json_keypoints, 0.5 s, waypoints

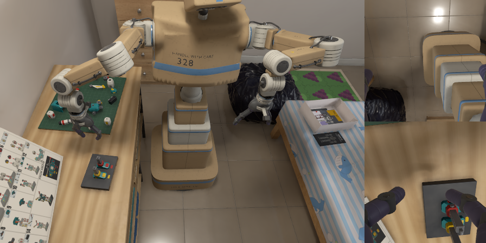R 341 -484 900, 1 5 -100, 25 97 5, 49, tips 0 -33 146, 0 33 147. L 345 220 997, 0 0 -100, 0 -100 0, 126, tips 0 75 146, 0 -74 147. Base. Camera 943 -171 1784, -61 9 -79, 6 100 7
{"right": {"points": [339.3, -490.4, 1019.4, 332.1, -517.8, 897.7, 349.4, -450.7, 901.3], "thumb": [0.0, -33.1, 146.0], "index": [0.0, 32.9, 146.8]}, "left": {"points": [345.4, 219.6, 1117.2, 345.1, 146.6, 997.3, 345.0, 292.7, 997.2], "thumb": [0.0, 74.6, 146.0], "index": [0.0, -74.0, 146.6]}, "base": [0.0, 0.0, 0.000]}

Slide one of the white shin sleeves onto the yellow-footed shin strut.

{"right": {"points": [160.5, -551.3, 1002.6, 143.6, -578.3, 881.8, 178.0, -517.9, 883.5], "thumb": [0.0, -33.2, 146.0], "index": [0.0, 33.1, 146.7]}, "left": {"points": [345.5, 219.2, 1117.2, 345.1, 146.1, 997.3, 345.0, 292.2, 997.2]}}
